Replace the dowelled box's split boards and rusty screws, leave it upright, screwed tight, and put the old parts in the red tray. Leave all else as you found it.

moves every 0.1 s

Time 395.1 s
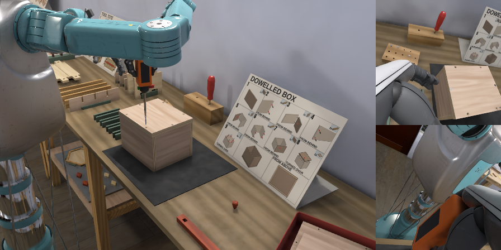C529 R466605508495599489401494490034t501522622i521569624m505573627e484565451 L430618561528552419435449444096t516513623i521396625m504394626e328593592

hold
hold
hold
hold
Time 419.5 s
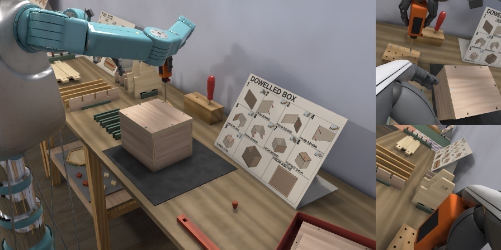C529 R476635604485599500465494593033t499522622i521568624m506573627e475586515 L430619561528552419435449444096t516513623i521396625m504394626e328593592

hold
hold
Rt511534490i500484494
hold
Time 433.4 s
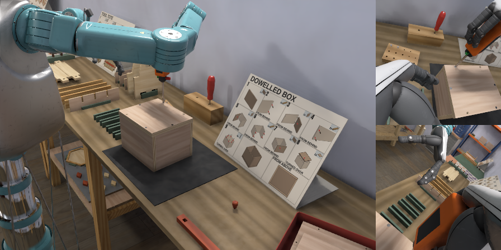C529 R476616557488599496430494572033t499522621i523567623m507572627e488577475 L430618561528552420435449444096t516513623i521396625m504394626e328593592

hold
hold
hold
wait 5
R500510499499501501500
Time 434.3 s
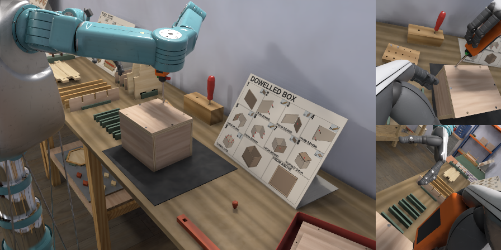C529 R477616557488599496430494571033t499522621i523567623m507572627e488577476 L429618561528552420435449444096t516513623i521396625m504394626e328593592

R498501500500500500500
R499492500
R499485500
R498487500
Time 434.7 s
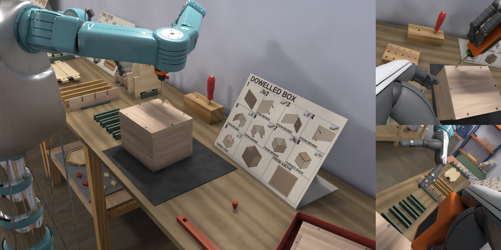C529 R476613557488599495430495571035t507520623i522569624m506572627e488576476 L430618561528552419435449444096t516513623i521396625m504394626e328593592

R499494500t508537488i498483495m499481493
hold
Rt505537488
hold
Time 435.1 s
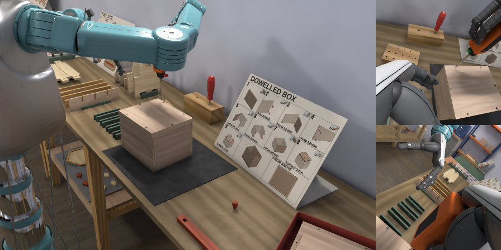C529 R476612557488599496430494571035t507520623i521570624m505571627e488576475 L430618561528552419435449444096t516513623i521396625m504394626e328593592

R499499500t505537488m500482493
hold
Rt505537488
hold
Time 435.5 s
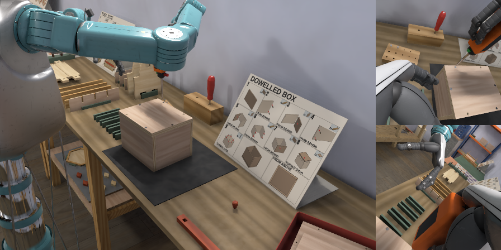C529 R476612557488599496430494571035t504521623i521569624m504572627e488576475 L430618561528552419435449444096t516513623i521396625m504394626e328593592

Rt505536488m501481493
hold
hold
hold
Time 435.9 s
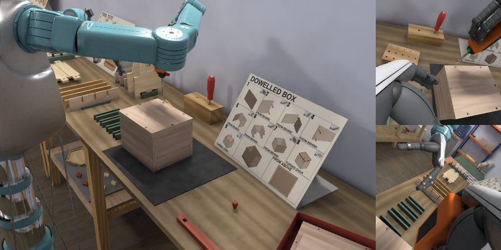C529 R476612557487599496430494571033t500521622i521568624m506572627e488576475 L430618561528552419435449444096t516513623i521396625m504394626e328593592

hold
hold
hold
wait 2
Rt508535489
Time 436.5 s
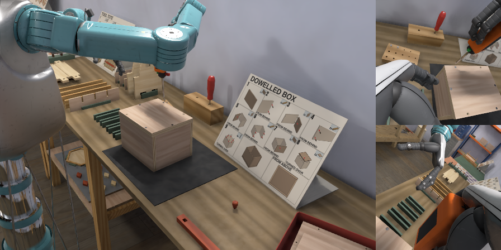C529 R476612557487599496430494571033t500522622i521568624m506572627e488576475 L430618561528552419435449444096t516513623i521396625m504394626e328593592

hold
hold
hold
hold
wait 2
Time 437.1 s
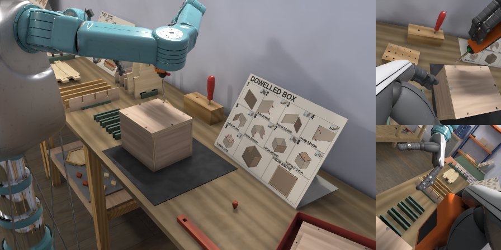C529 R476612557487599496430494571033t498522621i521568624m506572627e488576475 L430618561528552419435449444096t516513623i521396625m504394626e328593592

hold
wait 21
R500497510500508500500
R501496521500516501500
R500499526500519501500
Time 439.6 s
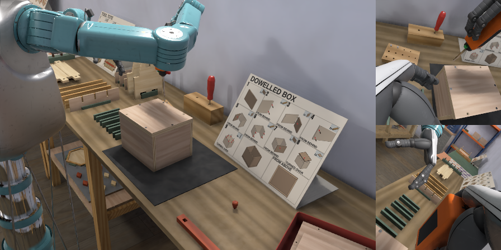C529 R476611561486599497438494578032t497522621i521567624m506572627e488576477 L430618561528552419435449444096t516513623i521396625m504394626e328593592

R501504526500520501500t511534490
R500508525500520501500
R500511525500520501500
R500512525501519500500
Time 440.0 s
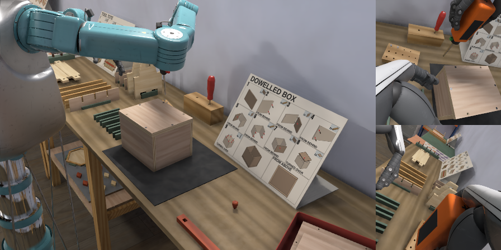C529 R476614572484599501463494593033t497522621i521567624m506572627e488578480 L430619561528552419435449444096t516513623i521396625m504394626e328593592

R500511525501519500500
R500511525500520501500e499500510
R500511525500520501500e498501513
R501511525501520500500
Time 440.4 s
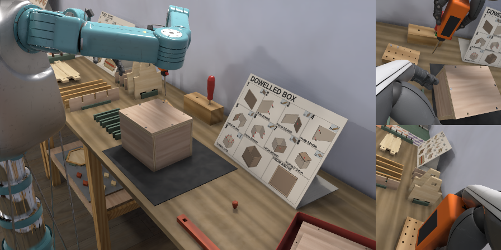C529 R477619583484599505491493599033t497522621i521567624m506572627e487579485 L430618561528552419435449444096t516513623i521396625m504394626e328593592

R500512525501520500500
R500512525500520500500t512534490
R501511525500520501500
R501511525500519501500
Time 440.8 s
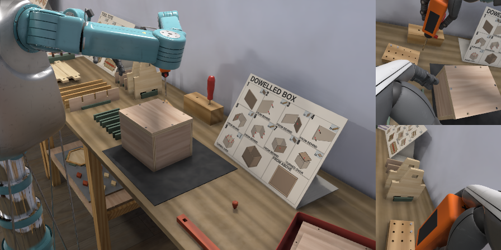C529 R477625594485598509520494598033t498522621i521567624m506572627e485582493 L430619561528552419435449444096t516513623i521396625m504394626e328593592

R500511525500520500500
R500511525500520500500
R500511526501520500500
R500512526501520500500
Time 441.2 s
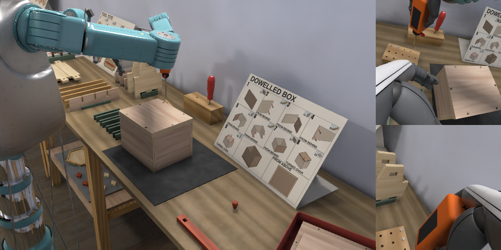C529 R477630605487598514546494588033t498522621i521567624m506572627e481585504 L430619561528552419435449444096t516513623i521396625m504394626e328592592

R500512525500520500500
R500511525500520500500
R500511525500520500500
R500514525500519500500e476503533
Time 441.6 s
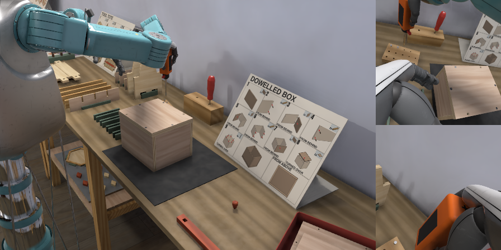C529 R477635616490598517570495572033t498522621i521567624m506572627e473589516 L430619561528552419435449444096t516513623i521396625m504394626e328592592

R500515523500518500500e475502531
R500512515500512500500
R500510505
R501506500
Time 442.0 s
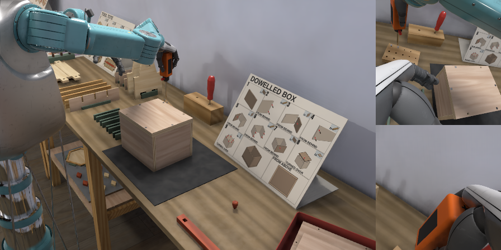C529 R477641622492598518581495559033t498522621i521567624m506572627e465590525 L430619561528552419435449444096t516513623i521396625m504394626e328593592

R501503499
hold
hold
Rt513534490
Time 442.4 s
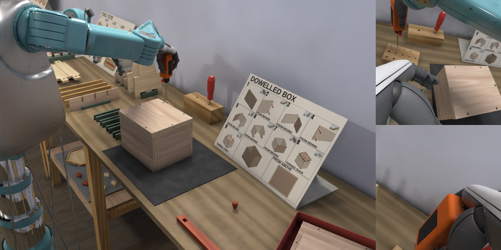C529 R477642622492598518581495559033t498522621i521567624m506572627e465591525 L430618561528552419435449444096t516513623i521396625m504394626e328593592

hold
hold
hold
hold
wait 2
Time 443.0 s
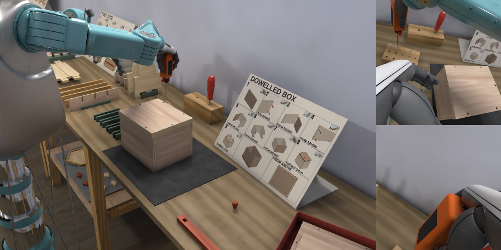C529 R477642622493598518581495559033t498522621i521568624m506572627e465591525 L430619561528552419435449444096t516513623i521396625m504394626e328593592

hold
hold
hold
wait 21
R500500500499500499500
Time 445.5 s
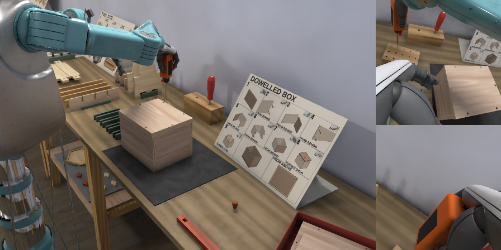C529 R477642622493598518581495559033t498522621i521568624m506572627e465591525 L430619561528552419435449444096t516513623i521396625m504394626e328593592

R501501501
R501502501
R501503500
R500504499
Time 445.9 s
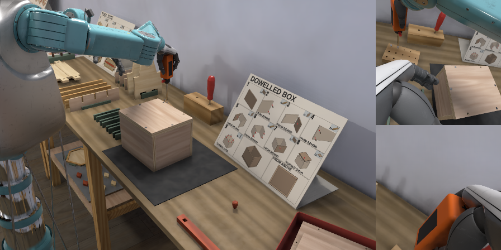C529 R478643623493598518581495559033t498522621i521568624m506572627e464591526 L430619561528552419435449444096t516513623i521396625m504394626e328593592

R499504500
R499503501
hold
R499501500
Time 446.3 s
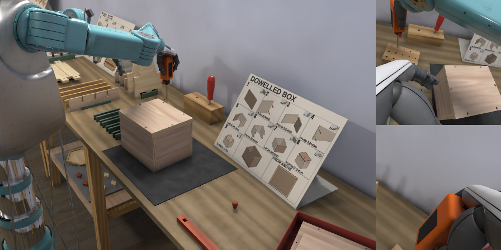C529 R478644623493598518581495559033t498522621i521568624m506572627e464591526 L430618561528552419435449444096t516513623i521396625m504394626e328593592

R499501498
R500501498
R502501499
hold
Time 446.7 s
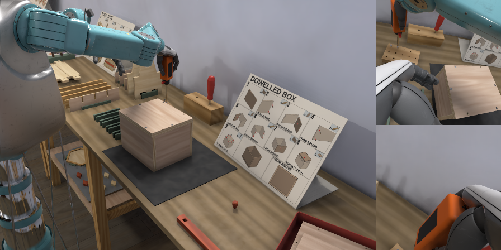C529 R478644622494598518581495559033t499522621i521568624m506572627e464592526 L430618561528552419435449444096t516513623i521396625m504394626e328593592

R500502501
R499504501
R499505500
hold
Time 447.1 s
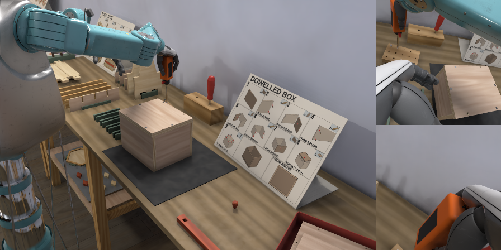C529 R478644623493598518581495559033t499522621i521568624m506572627e464592526 L430618561528552419435449444096t516513623i521396625m504394626e328593592

hold
R500499500
R500494500
R500489501
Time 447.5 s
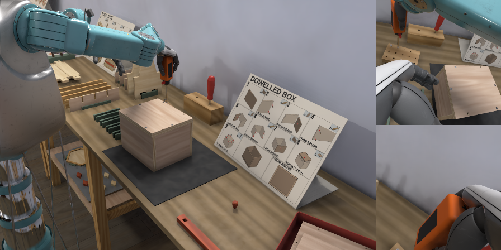C529 R478644622493598517581495559033t499522621i521568624m506572627e464592526 L430619561528552419435449444096t516513623i521396625m504394626e328593592

R500483501
R500478500
R500475499
R500482500
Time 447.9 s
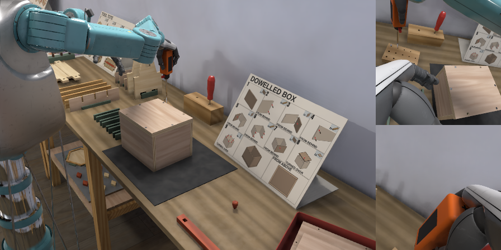C529 R477636622493598518581495559033t499522621i521568624m506572627e466589526 L430618561528552419435449444096t516513623i521396625m504394626e328593592

hold
hold
R500499500
hold
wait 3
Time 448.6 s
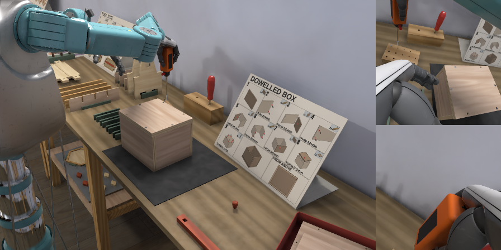C529 R478635623493598518581495559033t499522621i521568624m506572627e466588526 L430619561528552419435449444096t516513623i521396625m504394626e328593592

hold
hold
hold
hold
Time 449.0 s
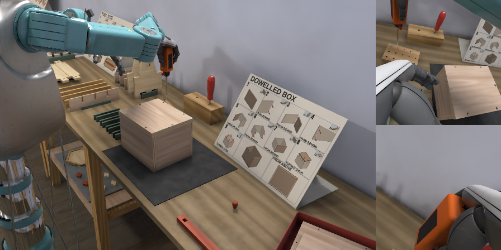C529 R478635623493598518581495559033t499522621i521568624m506572627e466588526 L430619561528552419435449444096t516513623i521396625m504394626e328593592

hold
hold
hold
hold
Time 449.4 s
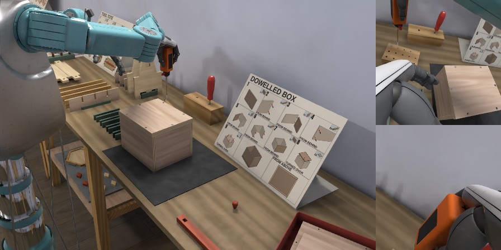C529 R478635623493598518581495559033t499522621i521568624m506572627e466588526 L430619561528552419435449444096t516513623i521396625m504394626e328593592

hold
hold
hold
hold
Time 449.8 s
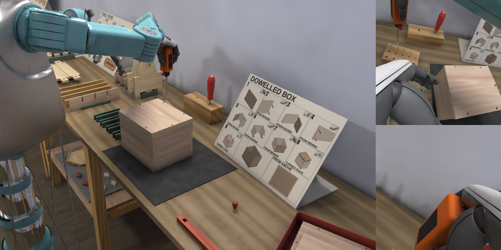C529 R478635623493598518581495559033t499522621i521568624m506572627e466588526 L430619561528552419435449444096t516513623i521396625m504394626e328593592

hold
hold
hold
hold
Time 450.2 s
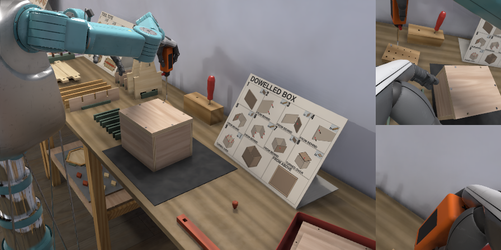C529 R478635623493598518581495559033t499522621i521568624m506572627e466588526 L430619561528552419435449444096t516513623i521396625m504394626e328593592

hold
hold
hold
hold
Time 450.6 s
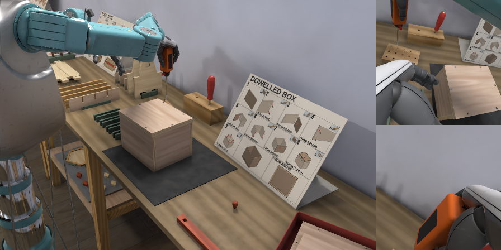C529 R478635623493598518581495559033t499522621i521568624m506572627e466588526 L430619561528552419435449444096t516513623i521396625m504394626e328593592

hold
hold
hold
hold
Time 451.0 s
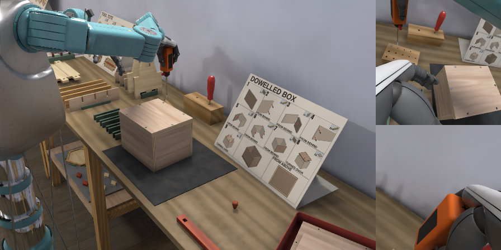C529 R478635623493598518581495559033t499522621i521568624m506572627e466588526 L430619561528552419435449444096t516513623i521396625m504394626e328593592

R497494490500493500500t511534490i500484494
R494489480500485500500e523496474
R493486474500481500500e526494469
R493485475500481500500e523493470
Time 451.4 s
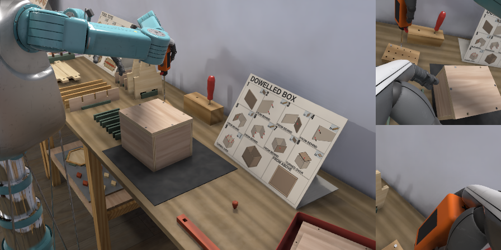C529 R475631615490598516567495574033t499522621i523567624m506572627e473587517 L430618561528552419435449444096t516513623i521396625m504394626e328592592

R492486476500481500500
R492486476500481500500
R492486475500481500500
R492485475500480501500
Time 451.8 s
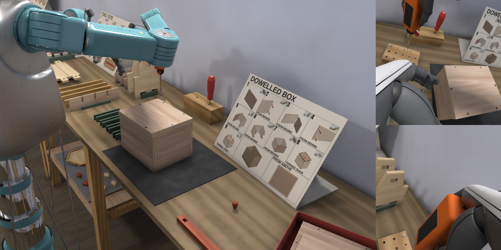C529 R472625604487598513545494589032t498522621i523567624m506572627e480585506 L430618561528552419435449444096t516513623i521396625m504394626e328593592

R492486476499480501500
R492486476499481500500
R492486476500481500500
R493485476500481500500
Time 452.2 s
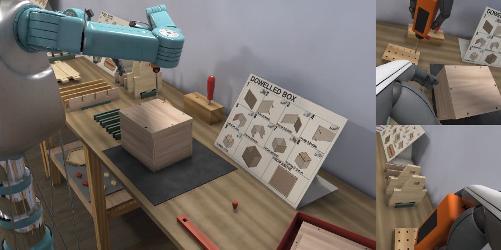C529 R468620594484598509519494598033t498522621i523567624m506572627e484582496 L430619561528552419435449444096t516513623i521396625m504394626e328593592

R493486476500481500500
R492486476500480501500
R492486476500480501500
R492486476499481500500
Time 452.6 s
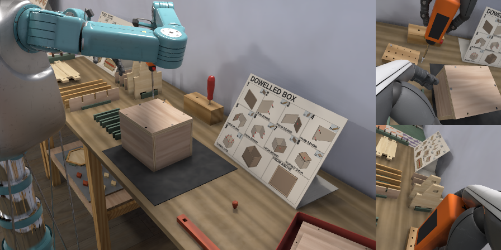C529 R465615584482598504491494599032t498522621i523567624m506572627e487579488 L430619561528552419435449444096t516513623i521396625m504394626e328593592

R492486476499481500500
R492486476500481500500e503491487
R492486476500481501500t513534490i498485495
R492486476499481501500
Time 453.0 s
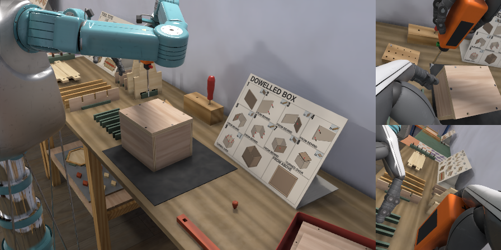C529 R461609574481598499465494593033t498522621i523567624m506572627e488576483 L430618561528552419435449444096t516513623i521396625m504394626e328593592

R492487476499481500500
R492487476500480500500
R492487476500480500500
R492487476499481500500
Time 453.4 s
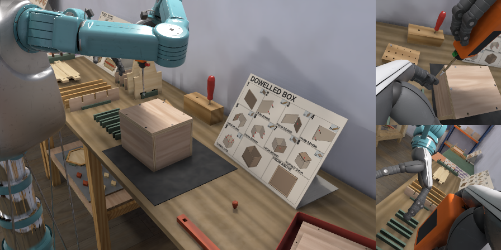C529 R458604564483598494440495580033t499522622i523567624m506572627e488575480 L430619561528552419435449444096t516513623i521396625m504394626e328593592

R491487476499481500500
R491489476500481501500
R492492476500481501500
R492495476499481500500
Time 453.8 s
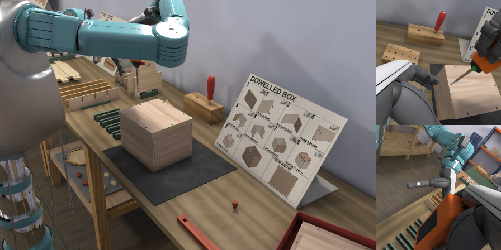C529 R454601553485598490421494560033t499522622i523567624m506572627e488574478 L430619561528552419435449444096t516513623i521396625m504394626e328593592

R491497476499481500500
R491498476499481500500
R492499476499481500500
R492499477500481500500
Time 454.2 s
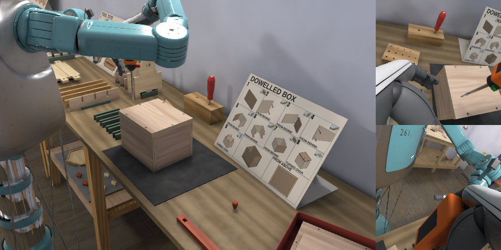C529 R451600543489598485407495536033t499522622i523567624m506572627e488574477 L430619561528552419435449444096t516513623i521396625m504394626e328593592

R491499477500481500500
R491500476499482500500
R491504476499482500500e500499497
R492508478500483500500e500499495
